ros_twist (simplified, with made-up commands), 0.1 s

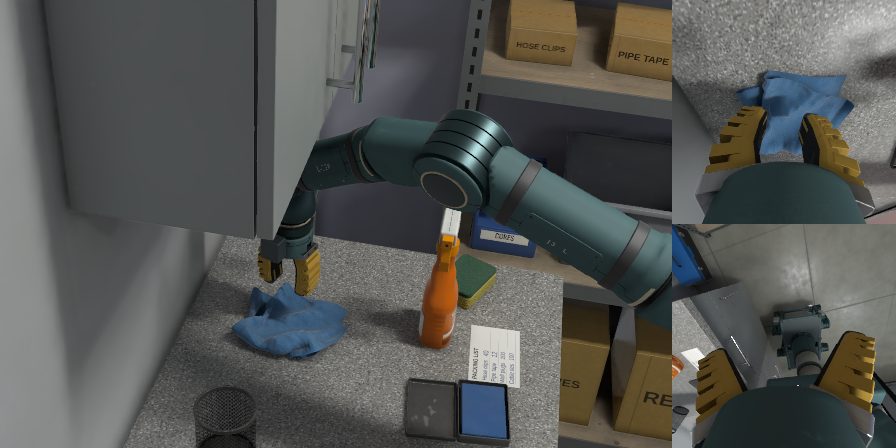R 459 75 248, 0 0 -100, 0 -100 0, 87. L 244 783 72, 0 0 -100, -21 -98 0, 37. Camera -905 384 1058, 78 22 -59, 31 -95 5

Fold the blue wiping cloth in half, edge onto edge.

right_twist: {linear: {x: 0.000, y: 0.000, z: 0.000}, angular: {x: 0.00, y: 0.00, z: 0.00}}
right_gripper: {position: 0.087}
left_twist: {linear: {x: 0.042, y: 0.028, z: -0.090}, angular: {x: -0.02, y: 0.01, z: -0.03}}
left_gripper: {position: 0.025}
